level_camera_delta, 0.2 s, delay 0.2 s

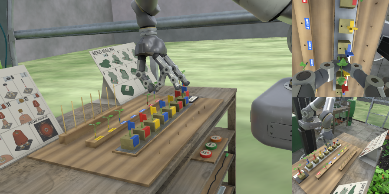R 9 226 976, 2 99 -12, 88 -7 -47, 0, tips 0 -12 177, 30 113 166, 0 11 179, -30 105 171. Camera 381, -2 26 96, 100 8 0

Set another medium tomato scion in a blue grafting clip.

R520500489500500498500t500505498i500500501m500492497r500500500
